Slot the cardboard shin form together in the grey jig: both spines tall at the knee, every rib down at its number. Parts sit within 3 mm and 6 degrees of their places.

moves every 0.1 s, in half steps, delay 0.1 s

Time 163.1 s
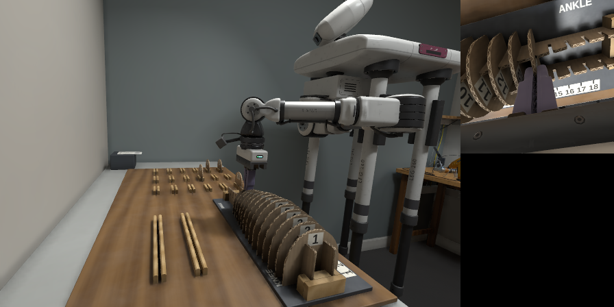C509 R515555406499600500469500595003e605496394

hold
R500504500
R500500500500500500511
hold
hold
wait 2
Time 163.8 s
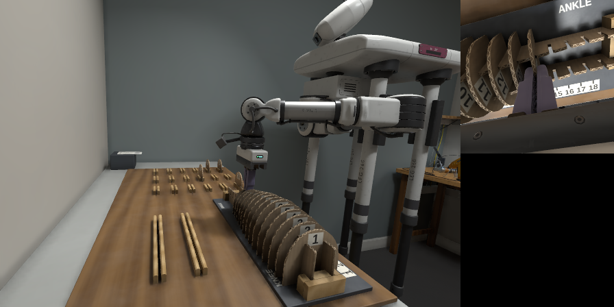C509 R515555406499600500469500595013e605496394

R500498500
hold
hold
R500496500
R500474500
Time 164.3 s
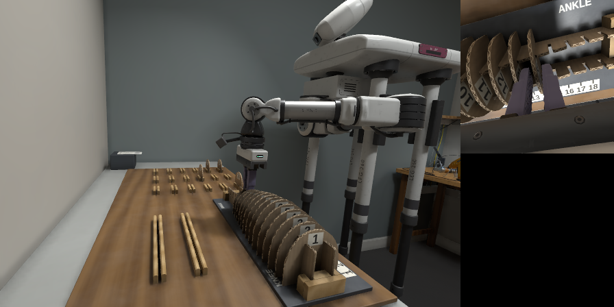C509 R515555406499600500469500595014e605495394

R500448500
R499416504500502500500e495464505
R494400513500504500500e484458504
R483416533500512500500
R470450555500520500500
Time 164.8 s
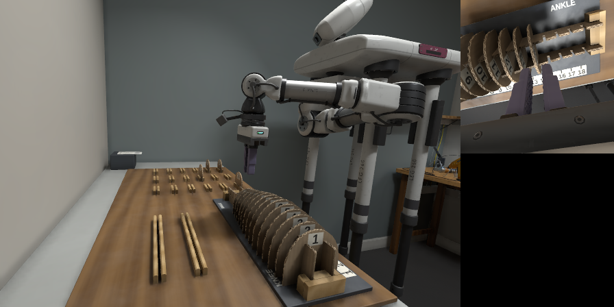C509 R514536409499600500472500596014e603487395

R454484586500536498500
R444504608500550498500
R438514623500564500500
R438516625500570500500
R438516623500574500500
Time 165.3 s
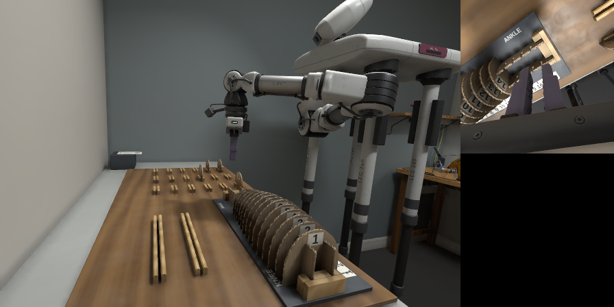C509 R500536435500600499517501599014e580485393

R438516621500576500500
R438516621502578500500
R440514621502578500500
R438514623500576500500
R438516623500570502500
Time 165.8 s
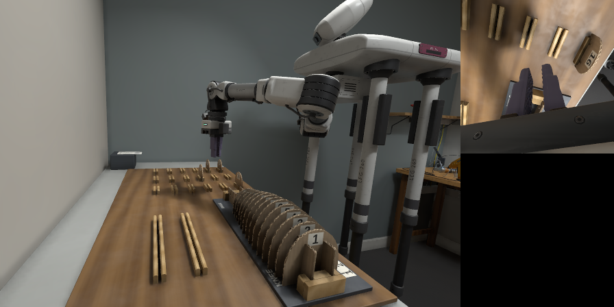C509 R485540465500600499574500567014e547487401

R438520621500562502500
R443524614502552500500e390520572
R450530597500538500500e411522564
R463538574500522500500e435524550
R476538544500510502500
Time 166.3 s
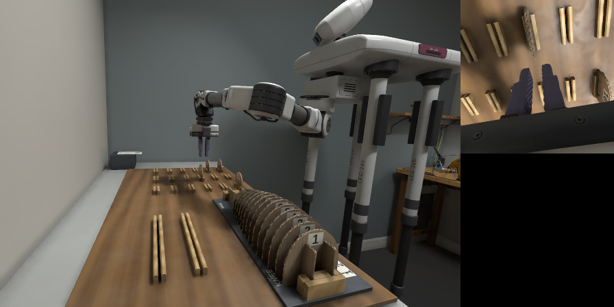C509 R471546491500600499595500532014e522491417

R489532522
hold
R500506500
hold
hold
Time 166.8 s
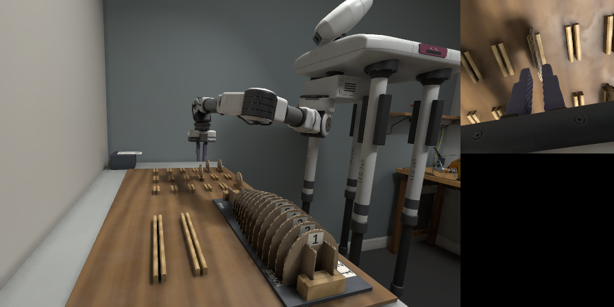C509 R470551494500600499595501531014e519493419

R500500500
R500508500
R500522500502500500500
R500532500
R500534500
R500526502
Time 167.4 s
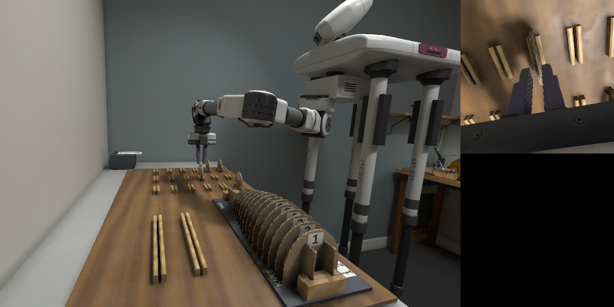C509 R470555494500600500595500531014e519496418

R500518502
R498510500500500500486
hold
hold
hold
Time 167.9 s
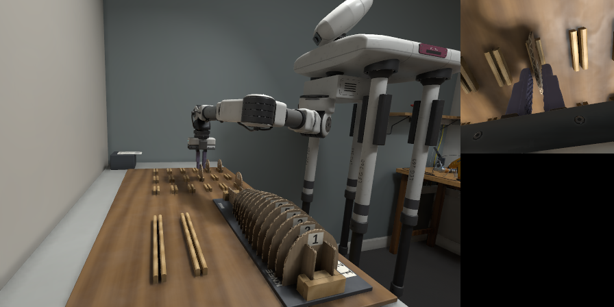C509 R470558494500600500595500531003e519497419

hold
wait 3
R500486500
R500462500
R505438491500496500500
R512422476500492500500
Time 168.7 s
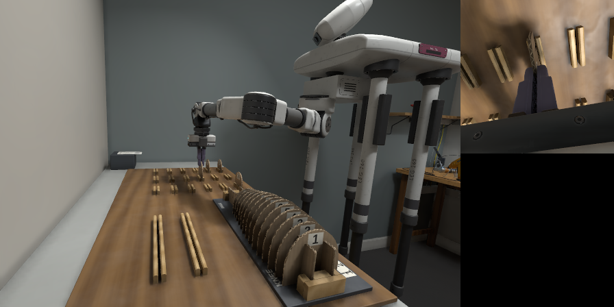C509 R470552494500600500595500532003e520494418

R526432447500480500500
R542458417500466500500
R557482394500448500500
R563490381500436498500
R563490381500428498500e622496435
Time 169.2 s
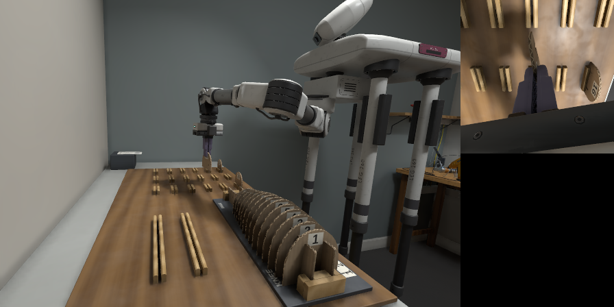C509 R481542473499600500579500562003e540488404

R561492383500424498500
R560494388500422498500
R558492388500422498500
R560490388500424498500
R561492383500424500500
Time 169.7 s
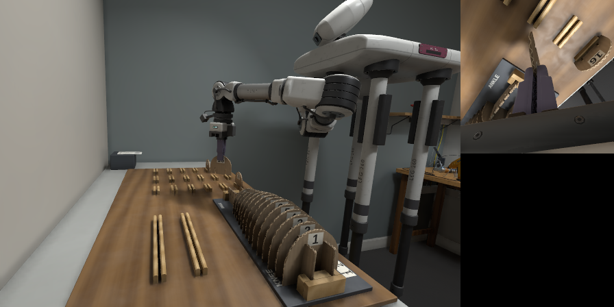C509 R496540444500600500524500597003e571486394

R561492381498428500500
R561494383498434498500
R555498395500448498500
R547504410500462500500
R536510432500478500500e554516506
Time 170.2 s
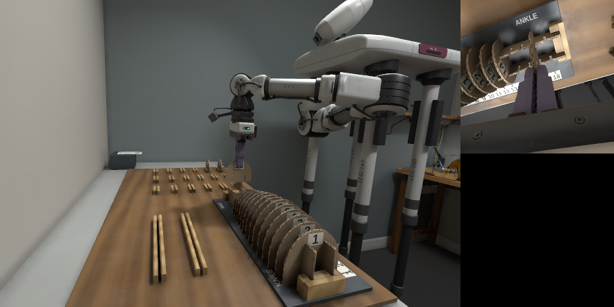C509 R510539417500600500473500596003e597486394

R524514456
R511514478
R503508491498500500500
hold
hold
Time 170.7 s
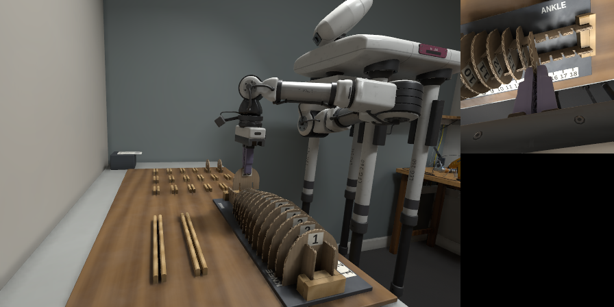C509 R513541411500600500469500595003e602488394

R500508500
R498516500
R498522500
R500522500
R500524500
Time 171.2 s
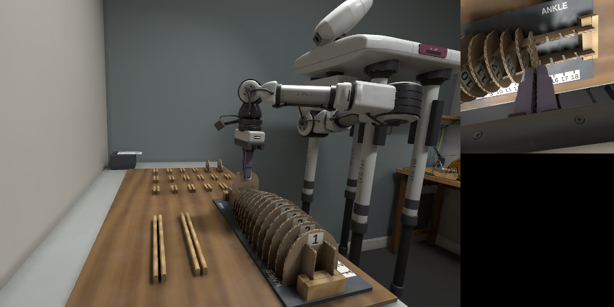C509 R513545411500600500469500595003e602490394

R500528500
R500536500
R500542500
R500542500
R500538500
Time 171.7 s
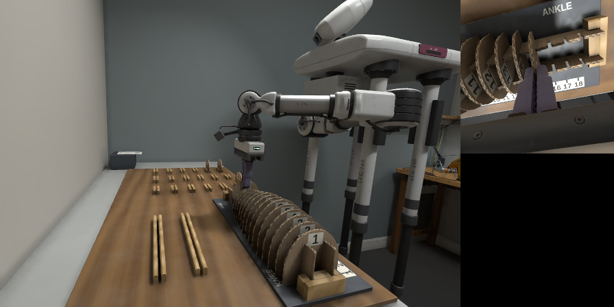C509 R513552411500600500469500595003e602493394

R500532500
R500524500
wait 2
R500504500
R500500500500500500511
hold
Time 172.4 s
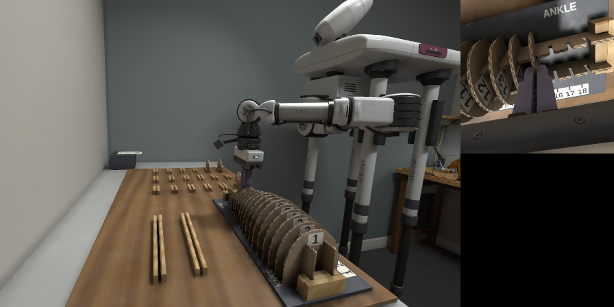C509 R513557411500600500469500595003e602495393

hold
hold
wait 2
R500496500
R500474500
R500446500
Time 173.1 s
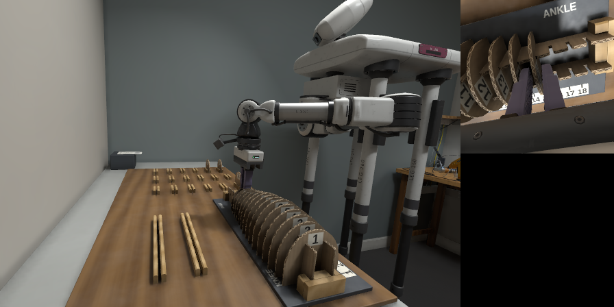C509 R513556411500600500469500595014e602494393

R501414504500502500500
R502398510500504498500
R500406524500512498500
R496434541500522500500
R496476565502542500500
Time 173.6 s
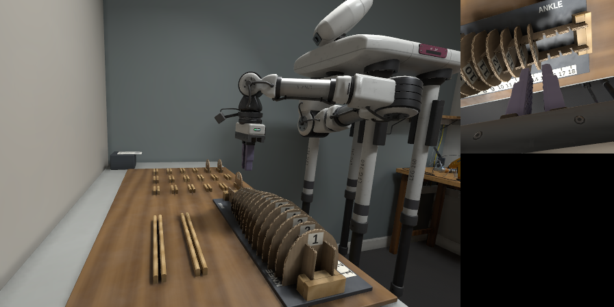C509 R513535414500600499474501597014e600484395

R497508583502560500500e466516491
R496526592500572500500e459530486
R495526588500576500500
R497524583500578500500
R496524581500578500500
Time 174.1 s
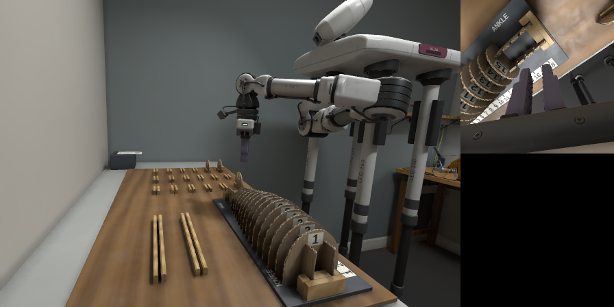C509 R512537434500600499528501596014e590489393

R496524581500578500500
R497524583502576500500
R497526589502576500500
R496530594502574500500
R495534588500564500500
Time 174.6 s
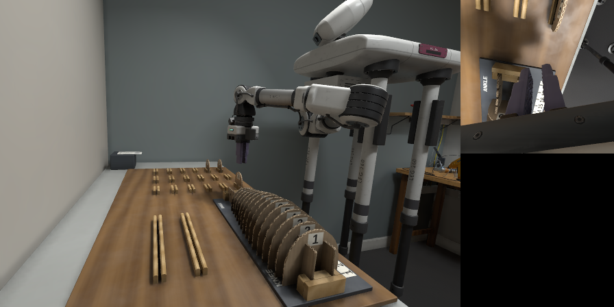C509 R511544456500600500582500557014e572493392

R496534578500548500500
R498532555500526500500
R499526533
R500516512
R501506504502500500500
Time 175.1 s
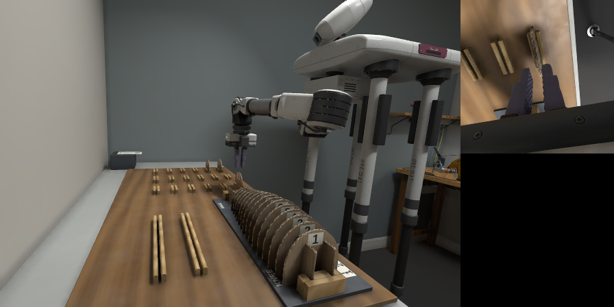C509 R510551470500600499595500531014e559496395

hold
hold
R500514500
R500528500498500502500
R500534500
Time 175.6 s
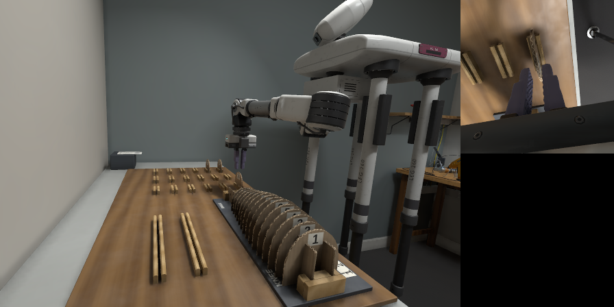C509 R511553470500600500595500531014e559497395

R500530500
R500522500
R500514500500500500486
R500506500
hold
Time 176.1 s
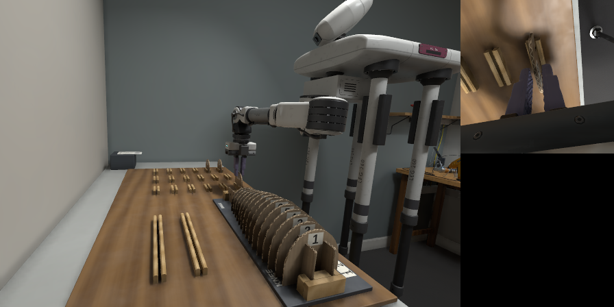C509 R511559470499600499595501531014e559499395

hold
hold
hold
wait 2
R500496500
R500474500
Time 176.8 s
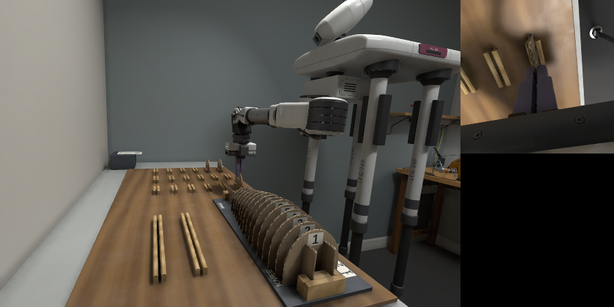C509 R510559470499600499595501531003e559499395

R499450496500498500500e506484499
R499428482500490500500
R500422462500478500500
R501438437500458500500
R502464419502438500500
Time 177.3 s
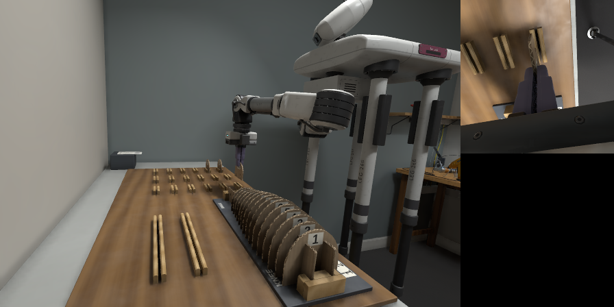C509 R510545466499600499591501540003e567493393

R503482413500426500500
R502488419500424500500
R501488425500424500500
R501490427500422500500
R503490427500422498500
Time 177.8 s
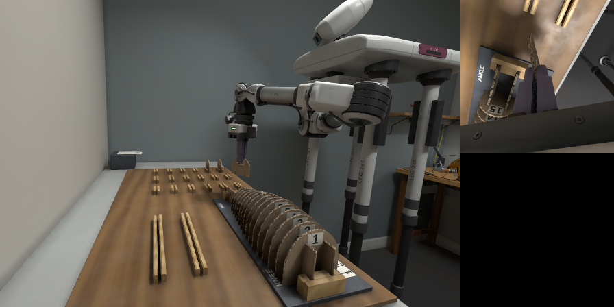C509 R511540445499600500550500587003e585489392

R503490425500422500500
R502490419500424500500
R501494415500426500500
R501504417500436500500
R501516425500450500500
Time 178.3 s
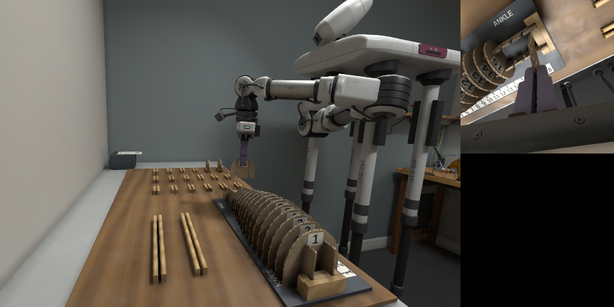C509 R511538426500600500486500599003e597486394

R502524447498472500500
R500526472
R500518490
R500506498500500500500
hold
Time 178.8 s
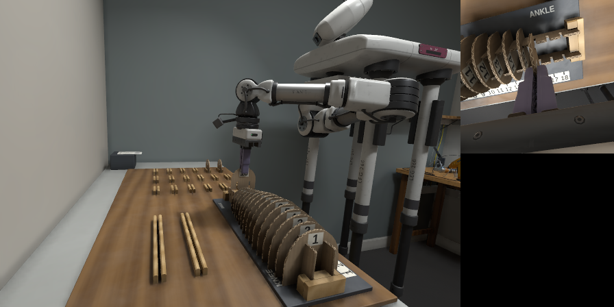C509 R512543416499600499469501595003e599487394

hold
hold
R500510500e498510498
R500518500502502500500e497518496
R498522502
R498520500
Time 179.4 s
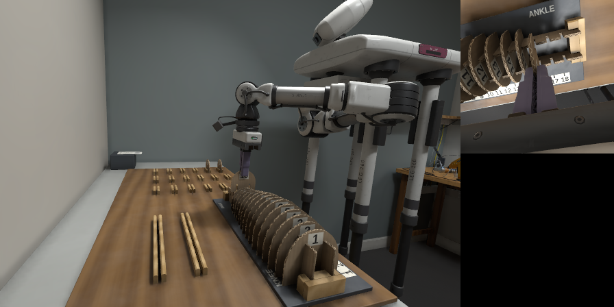C509 R512545416500600500469500595003e599490394

R500522502
R502526500
R500534500
R500540500
R500540500
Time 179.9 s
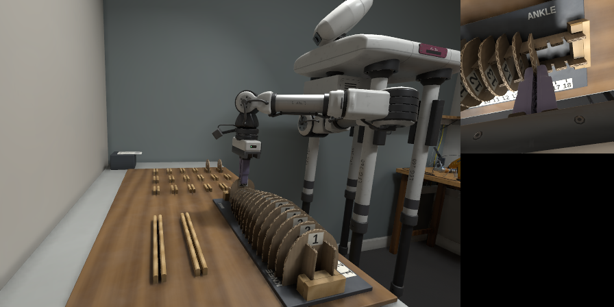C509 R512552416500600500469500595003e599493393

R500536502
R500528502
R500522500
hold
R502510500
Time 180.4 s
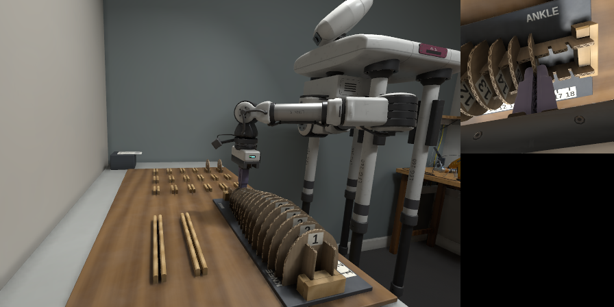C509 R511557416500600500469500595003e599495393

hold
hold
R502506500
R502500500500500500511
hold
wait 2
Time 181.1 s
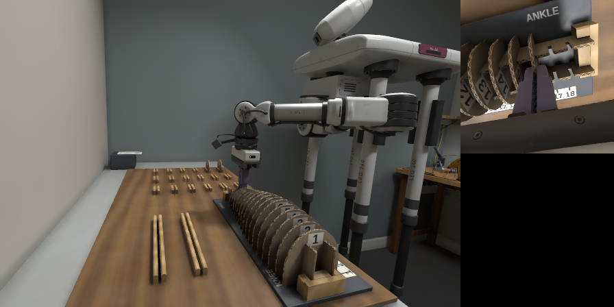C509 R512557416500600500469500595013e599495393

hold
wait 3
R500494500
R500472500
R498444502
R497414507500502500500
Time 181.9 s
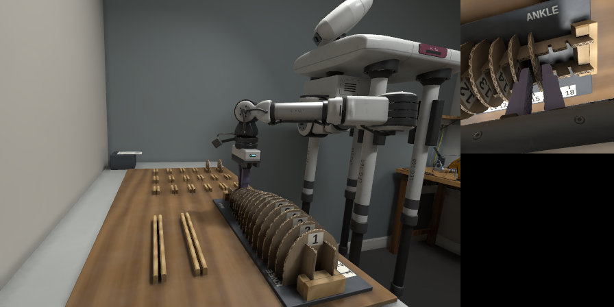C509 R512554416500600500469500595014e599492393

R495398517500504500500
R486418541500510500500
R478454568500518500500
R467490600500530498500
R460508623500542500500e400500495
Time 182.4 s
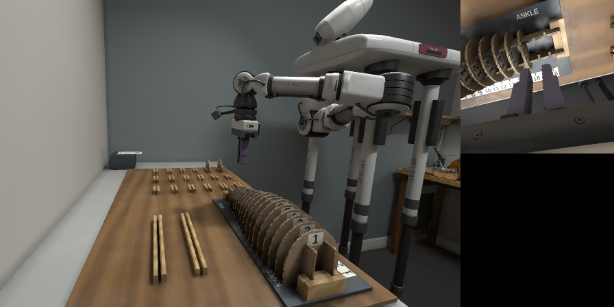C509 R508536426499600500478500598014e590483394

R456516636500552500500
R454516638502558500500
R454516638502562500500
R456518638500566500500
R456518638500568500500
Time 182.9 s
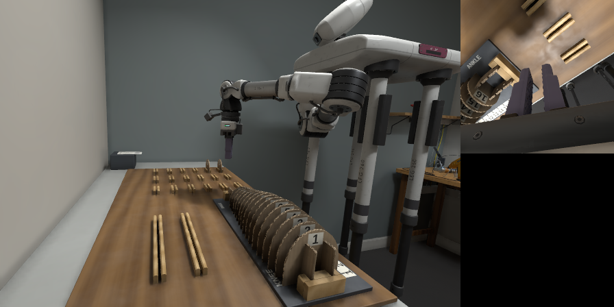C509 R497540460500600500525500597014e558483397

R454516637500568500500
R454516637502566502500
R454516637502566502500
R456516638500562502500
R454516638500558500500e384520603
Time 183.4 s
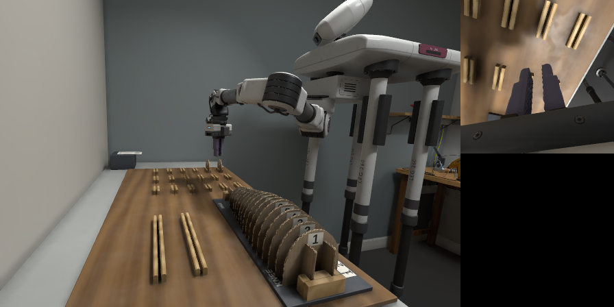C509 R486544494500600500574500567014e524485417

R456518634500552500500
R457520628500544500500
R462520611500534502500
R469522592502522502500
R479524560502510502500
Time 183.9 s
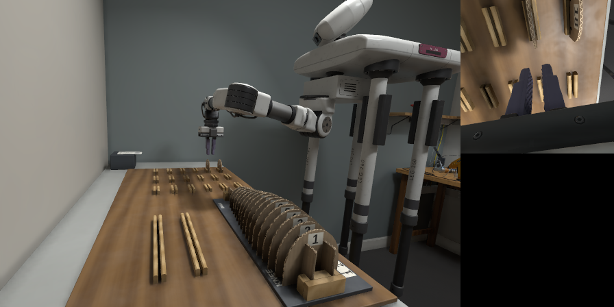C509 R476548526500600499594500534014e504489442

R487522534
R494514513
hold
R500500500
hold
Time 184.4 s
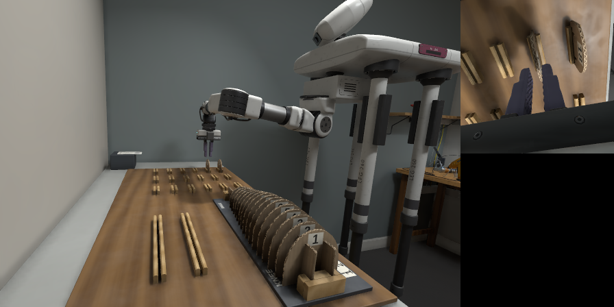C509 R474552532500600500595500531014e501491447

hold
R500514500
R500530500
R500538500500502500500
R500534500
R500524500
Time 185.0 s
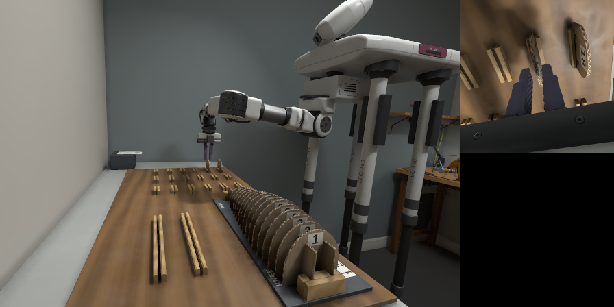C509 R474557532500600500595500531014e501494447

R502516500500500500486
hold
R500502500
hold
hold
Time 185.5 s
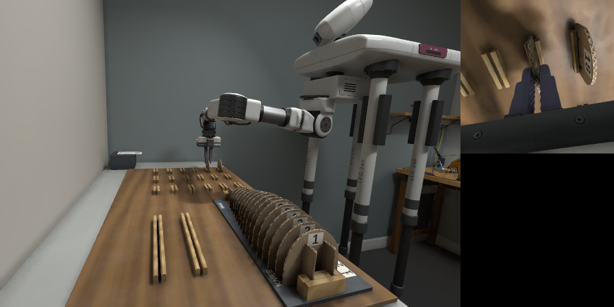C509 R474560532500600500595500531003e501495447

hold
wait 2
R500494500
R500472500
R500444498
R504418485500496500500
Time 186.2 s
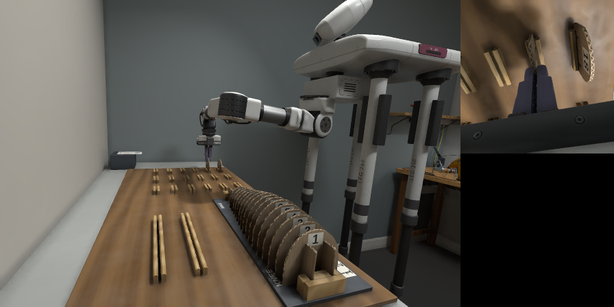C509 R474555532500600500595500531003e501492446

R509410466500490500500
R522434432500480500500
R533468400500470500500
R541492374500456500500e574492392
R544498364500446498500e590498385
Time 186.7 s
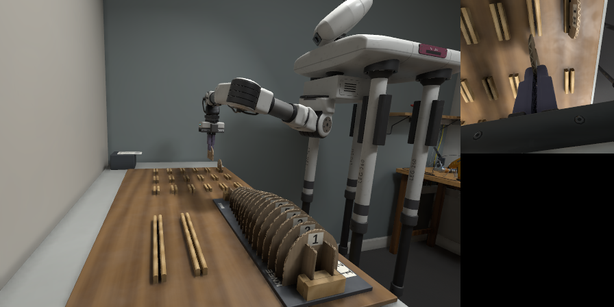C509 R480542514499600500587501549003e513485429

R545498360500438498500e604496389
R547498359500432498500e616496397
R547498359500428498500e627496406
R547498359500426498500
R547500359500426500500
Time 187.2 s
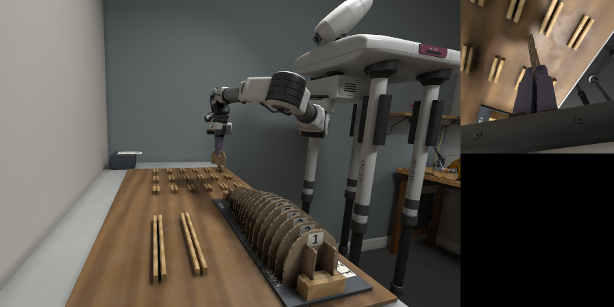C509 R491541478499600500545500589003e542484404

R545498360498428500500
R545498358498432498500
R545498358500436498500
R546500362500442500500
R542500366500450500500
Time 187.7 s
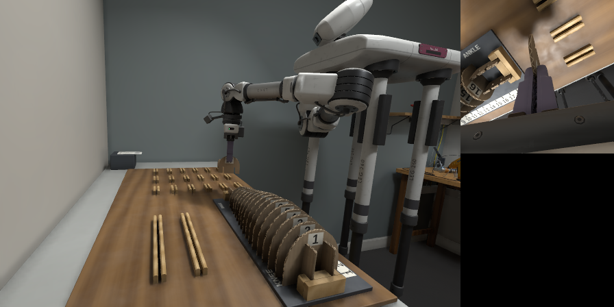C509 R503541443499600500489500599003e579484394

R537506383498462500500
R530512404498474500500
R521516436498486500500e545518501
R512516462
R505512483
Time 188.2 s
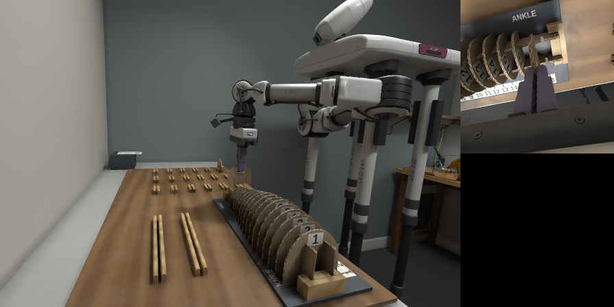C509 R510543422499600499469500595003e596487394

hold
hold
hold
R500508500500500498500
R500516500
R500522500
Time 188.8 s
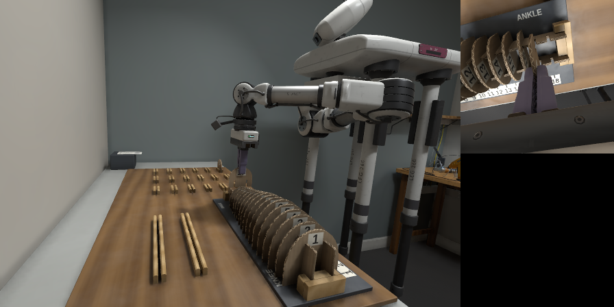C509 R510545421500600499469501595003e596488393

R500522502
R500522502
R500524500
R500532500
R500540500
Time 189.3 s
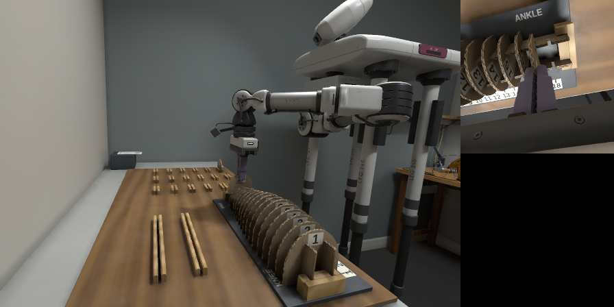C509 R510550421500600499469501595003e595491393

R500540500
R500536502
R500530502
R500522500
R500514500
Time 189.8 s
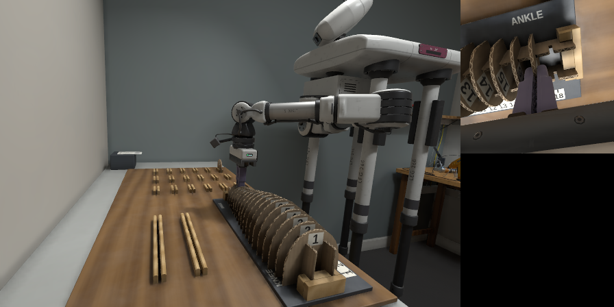C509 R510558421500600499469501595003e595494392

hold
hold
R500504500
R500500500502500500511
hold
hold
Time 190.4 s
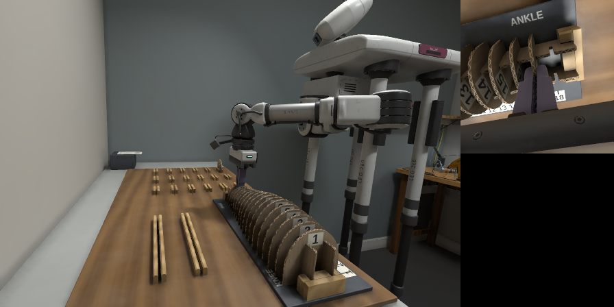C509 R510558421500600500469500595003e595494392

hold
hold
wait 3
R500496500
R500474500
R500446502
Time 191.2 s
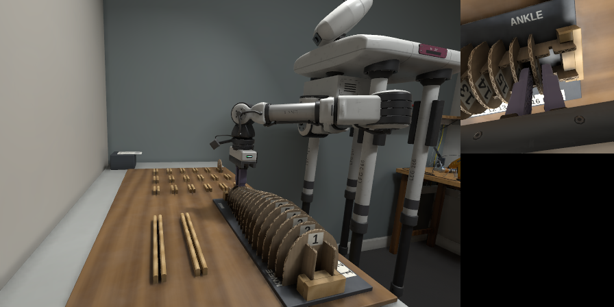C509 R510557421500600500469500595014e595493392

R501414506500502500500
R498400514500504500500
R494418537500510500500
R488450565500518498500
R481484598500530498500e433488496
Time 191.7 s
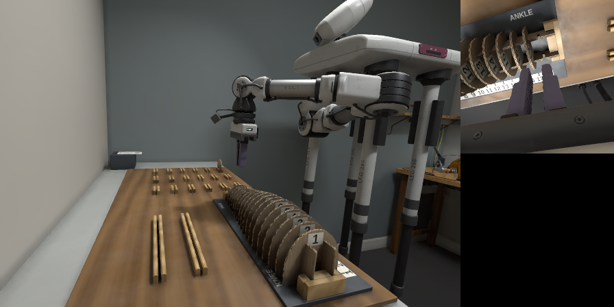C509 R509538428500600500475500597014e592483394

R476504623500540500500e409498498
R474516637500552500500
R475518639500558500500
R475516639502564500500
R475516639502566500500
